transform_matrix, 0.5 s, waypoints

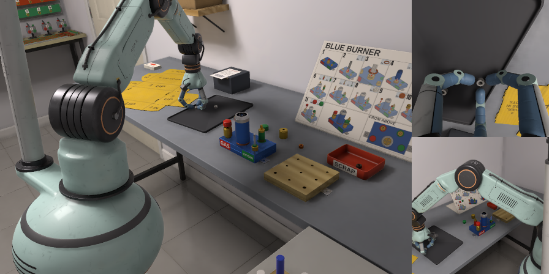R 540 235 867, -1 0 -100, 19 98 0, 23, tips 0 -20 133, 17 10 132, -16 10 132. Base. Camera -367 -664 1404, 64 61 -46, 65 -75 -9
matrix: -0.981 0.194 -0.012 0.540 0.194 0.981 -0.001 0.235 0.012 -0.004 -1.000 0.867; gripper: 0.023; thumb: 0.000 -0.020 0.133; index: 0.017 0.010 0.132; middle: -0.016 0.010 0.132
base: 0.000 0.000 0.000

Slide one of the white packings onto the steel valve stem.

matrix: -0.981 0.194 -0.010 0.540 0.194 0.981 0.000 0.235 0.010 -0.002 -1.000 0.864; gripper: 0.014; thumb: 0.000 -0.015 0.133; index: 0.013 0.008 0.132; middle: -0.012 0.008 0.132
